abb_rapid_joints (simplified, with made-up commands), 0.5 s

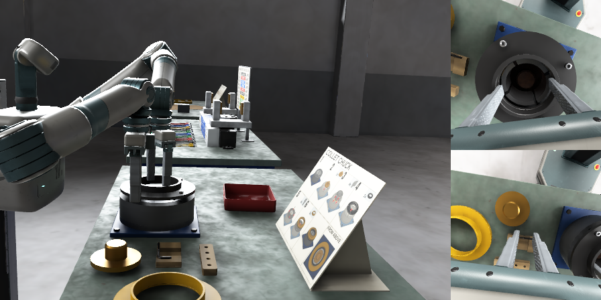R joints 109 54 -82 121 -67 104 -119, 470 -270 169, 0 0 -100, -18 98 0, 30. L joints 132 13 -114 111 126 -67 119, 473 -6 135, -1 0 -100, -60 80 1, 102. Torso joints 544. Base. Camera 756 -1365 520, -6 98 -20, 100 7 5
T_ROB_R: MoveAbsJ [109.5,53.6,-81.5,121.2,-67.1,104.2,-119.2], v10, fine, tool0;
T_ROB_R: g_MoveTo 29.6;
T_ROB_L: MoveAbsJ [131.6,12.8,-114.1,111.0,126.3,-67.0,118.7], v10, fine, tool0;
T_ROB_L: g_MoveTo 101.7;
Set_torso [543.6];
Set_base [0.0,0.0,0.0];

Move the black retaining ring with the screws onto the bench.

T_ROB_R: MoveAbsJ [109.4,53.3,-81.5,121.5,-67.1,104.0,-118.6], v10, fine, tool0;
T_ROB_L: MoveAbsJ [134.3,15.3,-112.9,111.0,128.7,-69.7,115.7], v30, fine, tool0;
T_ROB_L: g_MoveTo 128.0;
Set_torso [544.5];
Set_base [0.0,-0.1,0.0];
